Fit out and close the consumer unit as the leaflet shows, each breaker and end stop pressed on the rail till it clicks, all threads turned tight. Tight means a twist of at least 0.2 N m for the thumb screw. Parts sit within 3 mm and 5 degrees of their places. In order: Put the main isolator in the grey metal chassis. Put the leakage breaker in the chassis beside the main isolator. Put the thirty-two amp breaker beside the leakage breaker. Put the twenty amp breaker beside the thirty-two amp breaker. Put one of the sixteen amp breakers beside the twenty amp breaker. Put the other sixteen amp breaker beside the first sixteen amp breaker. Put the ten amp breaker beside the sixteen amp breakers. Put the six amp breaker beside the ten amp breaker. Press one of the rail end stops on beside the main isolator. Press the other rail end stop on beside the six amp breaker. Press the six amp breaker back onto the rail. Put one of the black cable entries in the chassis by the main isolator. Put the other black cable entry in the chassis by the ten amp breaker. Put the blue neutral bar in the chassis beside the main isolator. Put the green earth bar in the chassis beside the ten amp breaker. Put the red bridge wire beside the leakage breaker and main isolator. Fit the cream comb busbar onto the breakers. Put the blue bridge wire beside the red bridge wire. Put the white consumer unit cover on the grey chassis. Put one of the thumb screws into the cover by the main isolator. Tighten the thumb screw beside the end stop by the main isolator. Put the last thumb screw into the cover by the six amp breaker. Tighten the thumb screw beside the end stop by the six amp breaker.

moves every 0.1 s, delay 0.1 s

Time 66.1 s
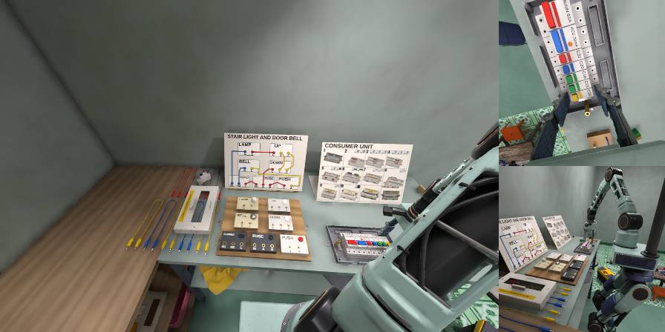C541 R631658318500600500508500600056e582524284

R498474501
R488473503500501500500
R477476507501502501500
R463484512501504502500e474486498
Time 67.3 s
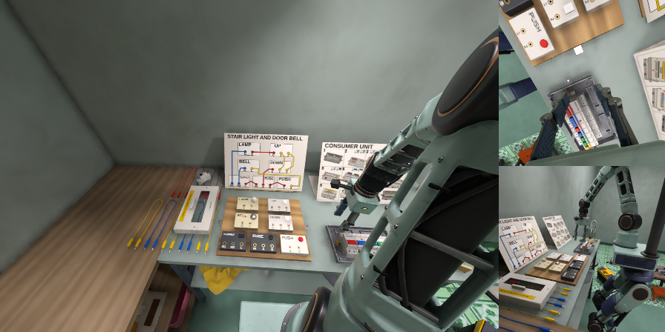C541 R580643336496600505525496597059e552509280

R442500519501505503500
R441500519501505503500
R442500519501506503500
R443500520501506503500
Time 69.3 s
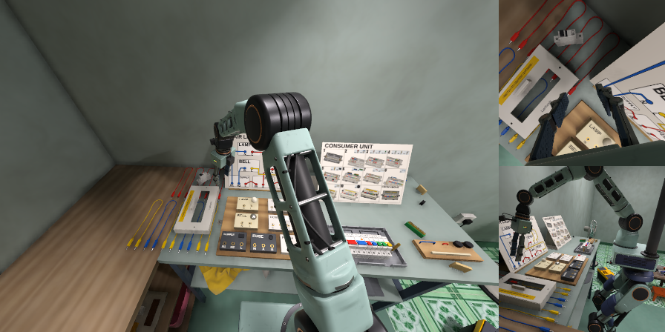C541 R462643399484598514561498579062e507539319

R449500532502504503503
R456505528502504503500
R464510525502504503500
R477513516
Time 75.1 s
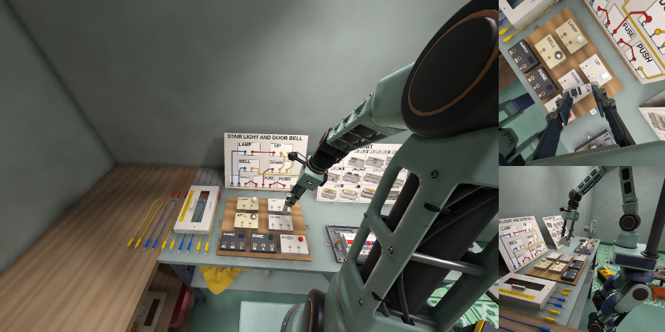C541 R548630349476597510539500592044e545507276

R559501482500494500500
R558500482499494500500
R557500482499494499500
R557500482500495499500
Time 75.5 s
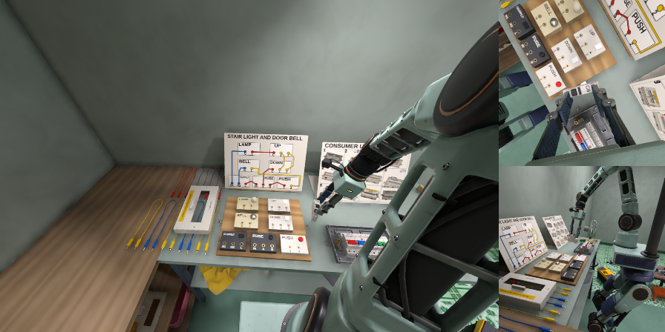C541 R574631340475596508531500595044e554509277

R558500482500495499500
R557500482500495500500
R556500482500494500500
R557500482500494499500e525513508
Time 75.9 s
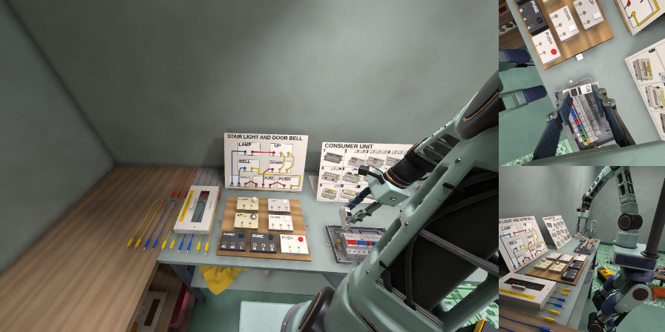C541 R599631332474596506523500597044e566513279

R558501482500495499500
R557501482500495500500
R555502482500495500500
R552505483500495499500
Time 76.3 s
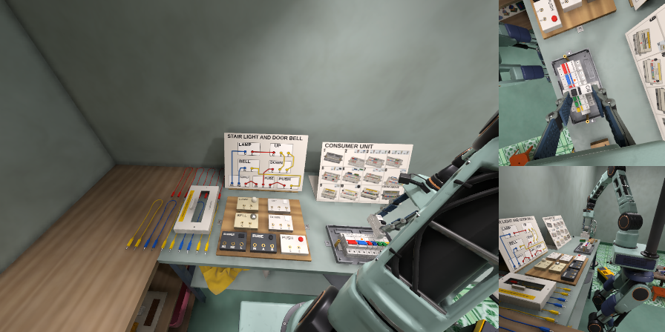C541 R621631324473596504515500599044e576519282

R540515488500496499500
R526525492500497500500
R513532496
R504533499
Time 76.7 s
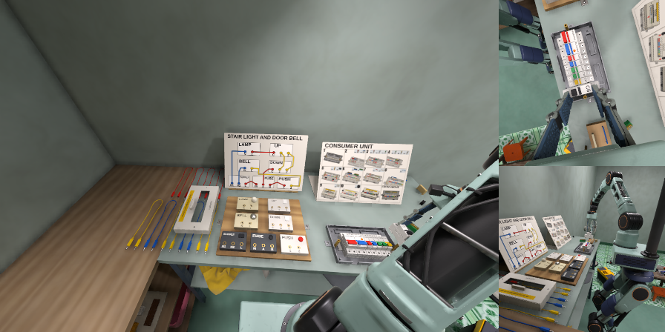C541 R639637318472596503509500600044e589529283

R500531500
R500526500
R499519500
R499512500
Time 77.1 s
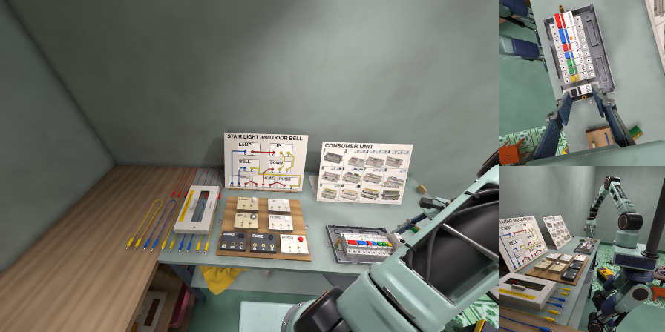C541 R640651318473596503508500600044e594534285

R500505500
hold
hold
hold
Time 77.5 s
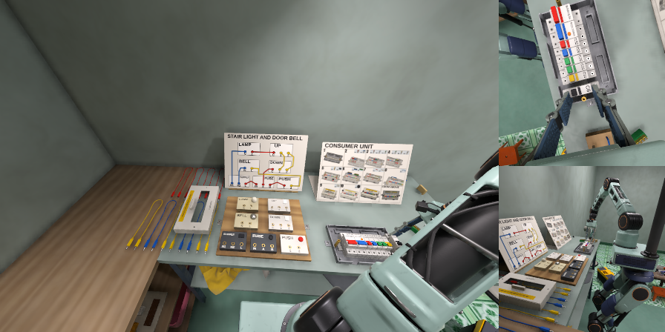C541 R640654318473596503508500600044e595536286

R499501500
R497502500
R495503501500500499500
R495503501
R496504501
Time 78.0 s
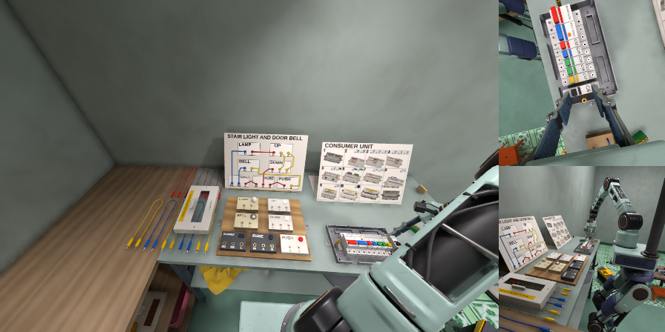C541 R639655318473596503509499600044e594535286

R498506500501500500500
R499507500
R499506500
R500506500
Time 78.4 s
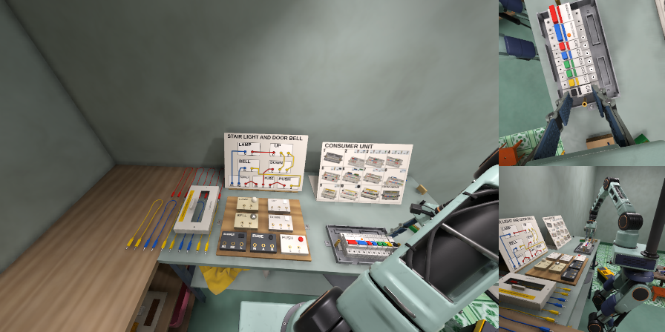C541 R638657318474596503508499600044e594535286

R500508500
R500509501
hold
R500509501
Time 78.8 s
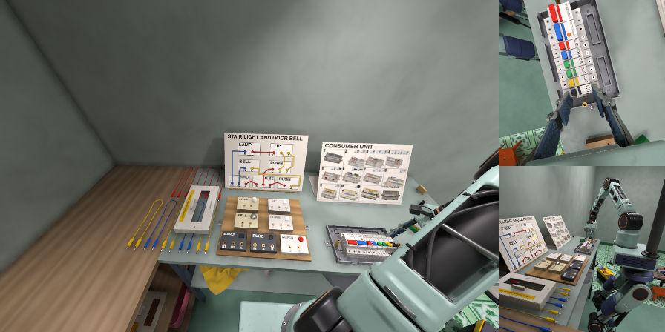C541 R638657318474596504508499600044e595536286

hold
hold
R500505501
R500502500500500500512
R500501500
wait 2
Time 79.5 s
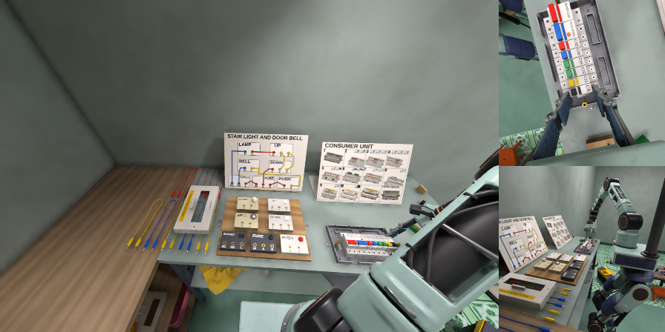C541 R638658318474596503508499600056e594536286

R500499500
R500496500
R501491500
R503485499499503500500
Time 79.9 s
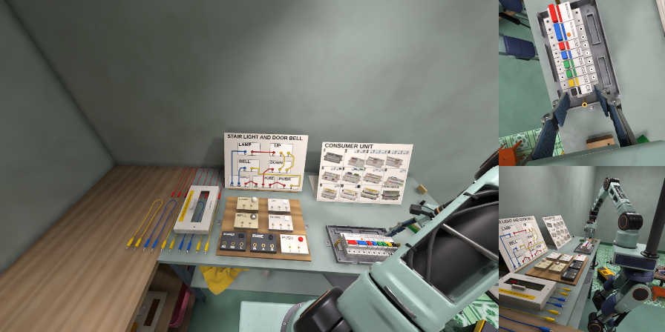C541 R638656318474596504508499600056e594535285

R507482498498507499500e493493501
R515482495496515498500e494496503
R523484492494524497503e498500503
R529490490493530497503e502505504
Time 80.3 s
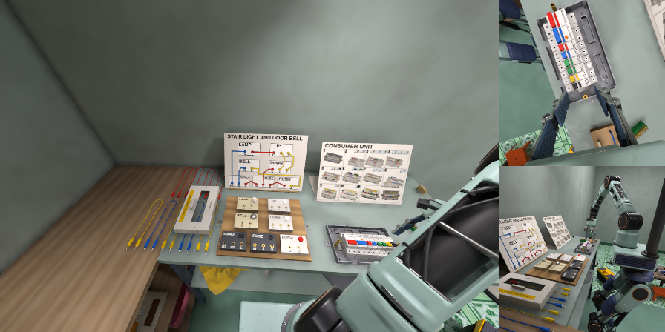C541 R643649316477597503526503597056e592533286

R532494489493533497500e505508506
R533497489493534497500
R533499489493534496500
R533500489493535495500
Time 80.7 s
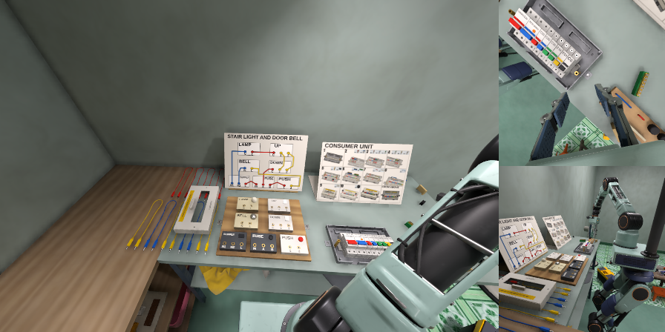C541 R655646312482598503565510575059e594536288

R533500489494535495503
R533501488496535495500
R533502488496535495500
R533505489497535495500
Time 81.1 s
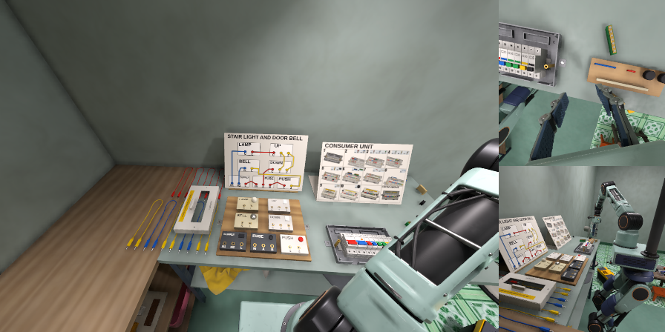C541 R670646307489599502595510530062e598542290

R533510490497535495500
R532518489498533495500
R530524490499531495500
R522521492500524496500
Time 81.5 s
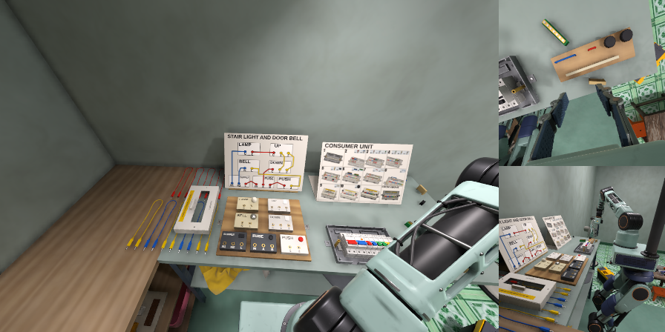C541 R686652301497600500596503472062e606556290

R514514495500515497500
R507507498500507498500
hold
R500500500500500500500
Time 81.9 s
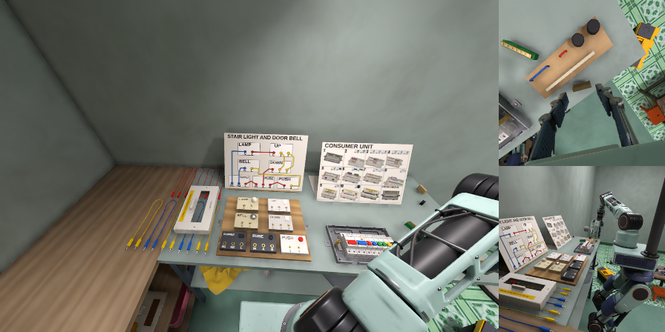C541 R691658299500600500588500453062e608560290

hold
hold
R500502500
R500504500
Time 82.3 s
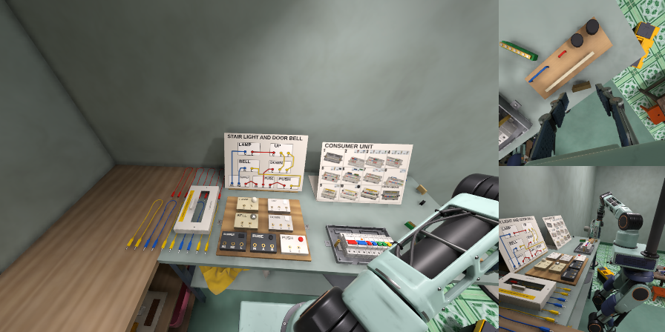C541 R691658299500600500588500453062e609560290

R500508499500499500500
R500511499
R500513499
R500513499
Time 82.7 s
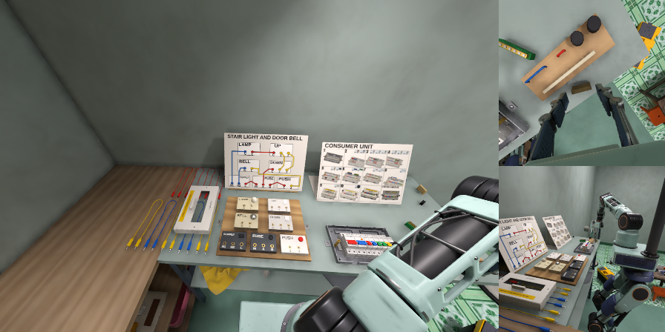C541 R691662299500600500589500454062e609562290

R500510499
R500507500
hold
hold
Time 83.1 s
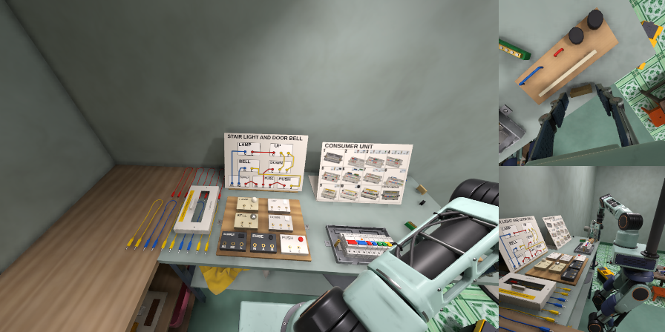C541 R691666299500600500589500453062e610563290

R500500500500500500470
hold
hold
hold
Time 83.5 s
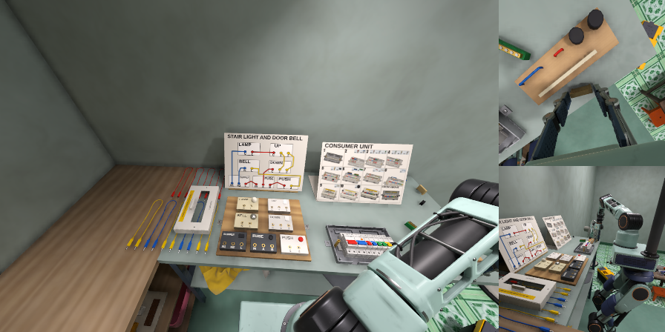C541 R691666299500600500589500453043e610564290

hold
hold
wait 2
R500496500
R498492500
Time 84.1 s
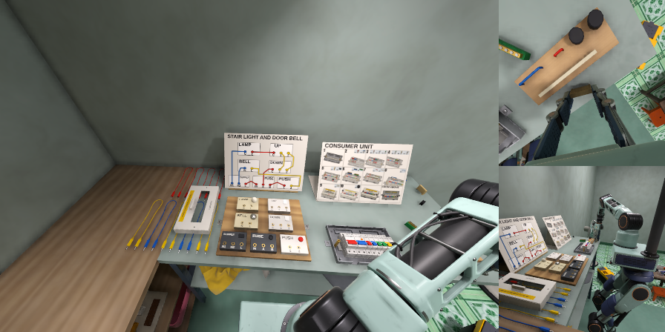C541 R691666299500600500589500453043e610564290

R491484502500503500500e490485507
R482476504500506500500e482475511
R470467507500509500500
R460464508499512501500
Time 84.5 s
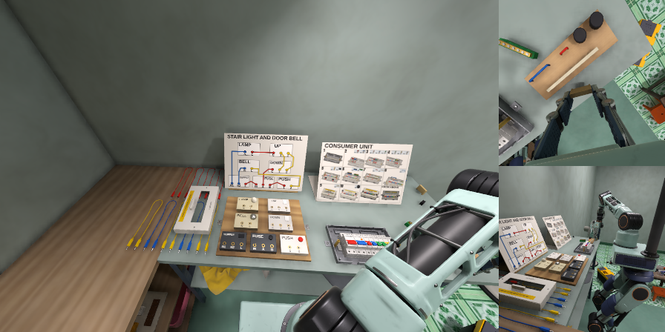C541 R686657300501600501585500448043e602552294

R453465510499515501500
R449471511499517501500
R445479512500518502500
R441485513500519502500
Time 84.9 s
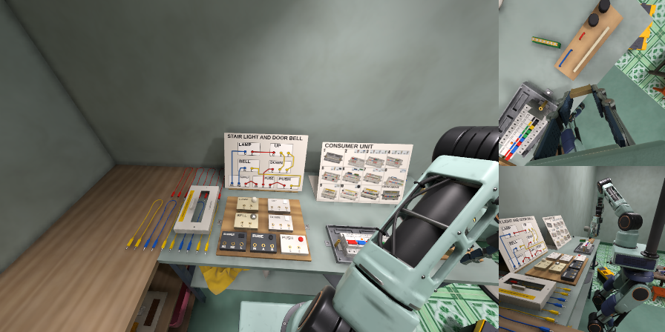C541 R665643305501600500571499429043e583533298

R440489513499520502500e452473507
R440490513499519501500e453477504
R440491514499519501500e454478498
R440490513500520502500e455479494
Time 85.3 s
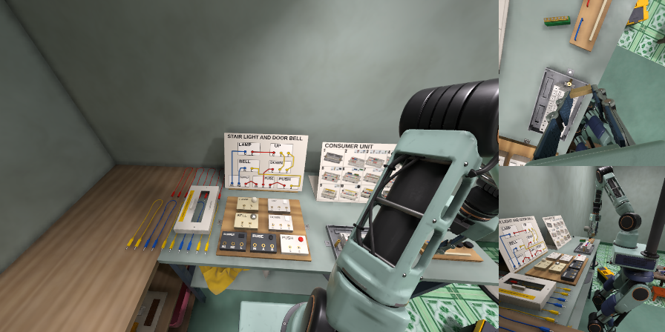C541 R638638311501600500547500412043e561521299

R439491513500520502500
R440495513499519501500
R442503514499519501500
R445511513500518501500
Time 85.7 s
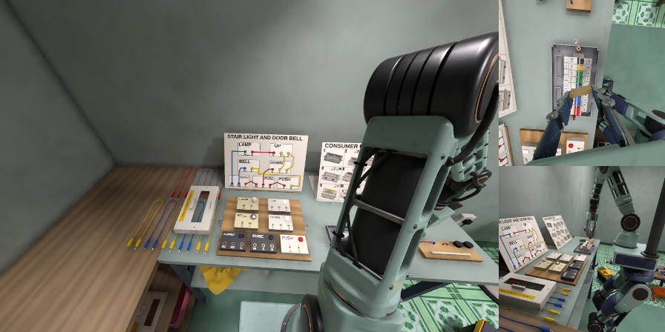C541 R615635316500600500522500403043e546515295

R450518511500516501500
R456521510500514501500
R469517507500510501500
R482510504500506501500
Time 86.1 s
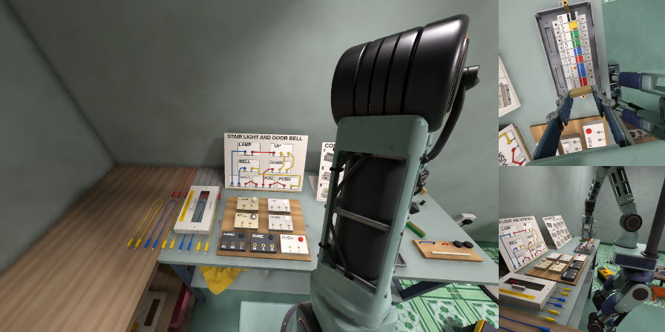C541 R591643322500600499495499400043e534513294

R492504501
R497501501
hold
hold
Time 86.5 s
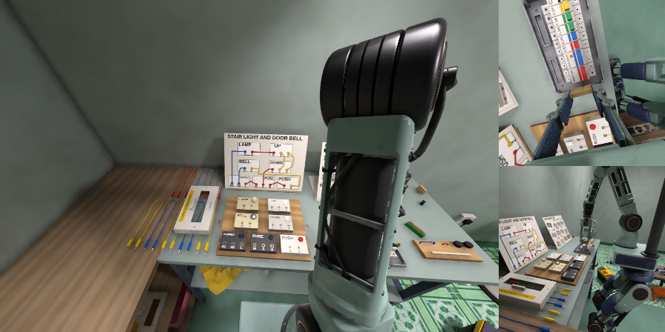C541 R588645323499600499492499400043e533513294

R500503499
R500507498500500499500
R500513498
R500518498501501499500
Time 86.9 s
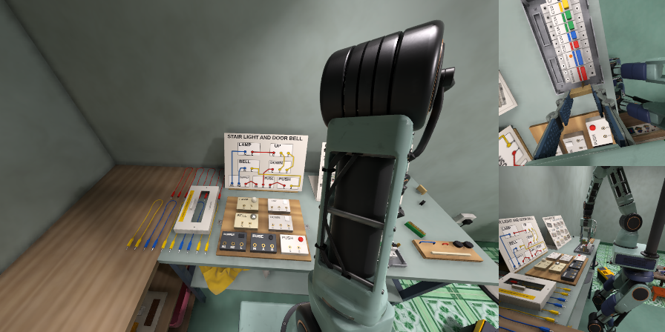C541 R588647322499600499492499400043e533514295

R500522499
R500523500
R501521500
R501517500
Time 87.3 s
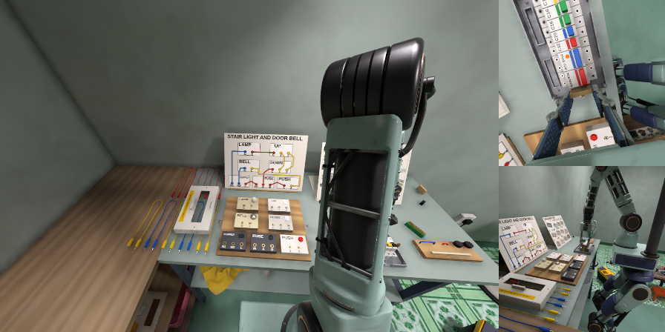C541 R588657322500600500491500400043e538518303

R501513500
R501509500500500500500
R502508499e501506507
R501507500e501505506
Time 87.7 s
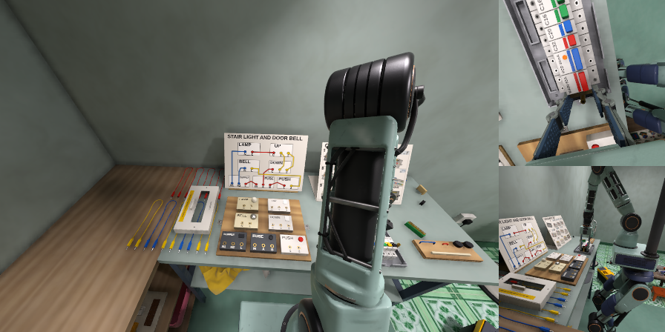C541 R588662322500600500491500400043e540521306

R500506500
R499506500
R499507500
hold
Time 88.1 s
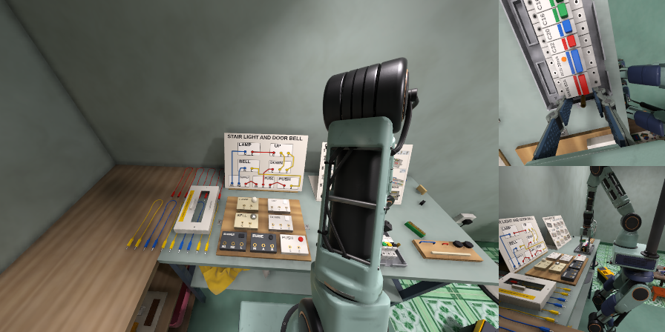C541 R589664322501600500491500400043e541522308

hold
R499504500
R500501500500500500512
hold
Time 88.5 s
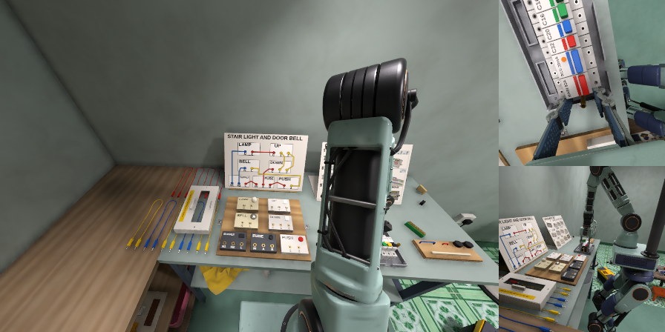C541 R589664322501600500491500400044e540522307

hold
hold
R500499500
R500495500
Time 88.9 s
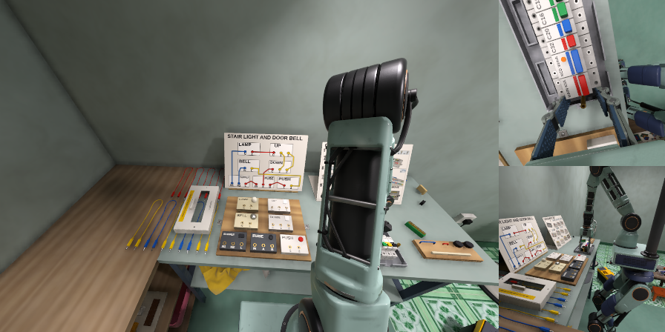C541 R589664322501600500491500400055e540522307

R500490500
R498484501
R495478504
R492475513
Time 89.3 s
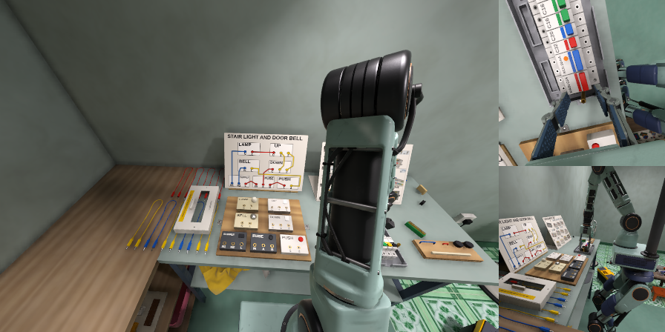C541 R588657322501600500491500400055e536518303

R492475524500500499500
R496479536500501498500
R500482542499501498500
R502488535498500498500
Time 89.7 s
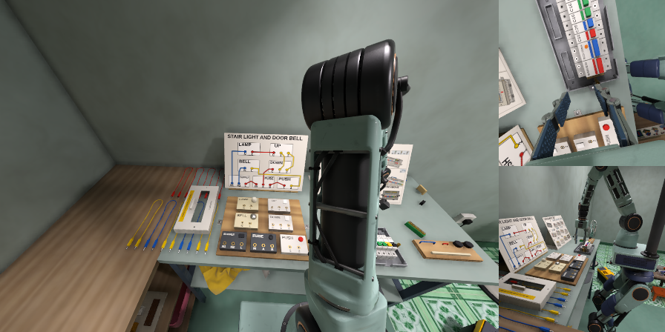C541 R586648334503600500490501401055e530517301

R502492525
R501496512
hold
hold
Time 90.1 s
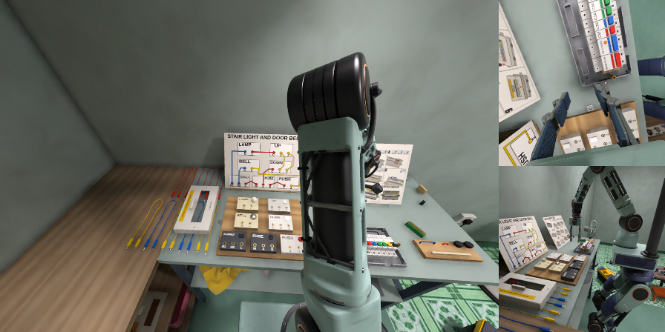C541 R587645343504600498490499400055e527521306

hold
hold
B500498500
B500496500
B499493500
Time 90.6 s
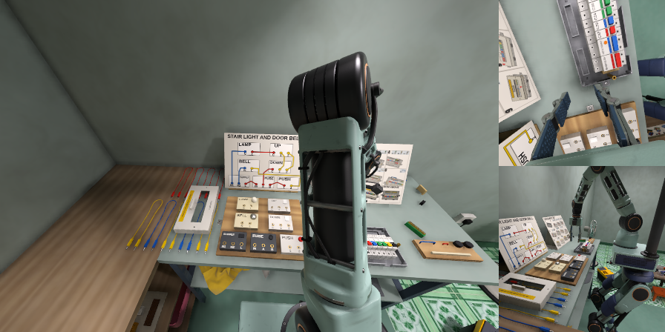C541 R587645343504600499490499400055e528521305

B499491500
B499488500
B499485500
B499483500
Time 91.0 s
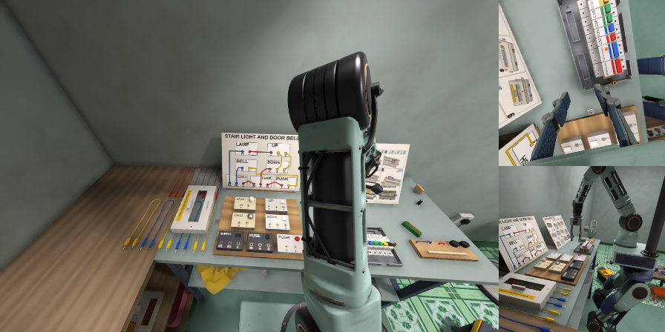C541 R587645343504600499490499400055e527521305

B498481500
B498478500
B498476500
B498474500
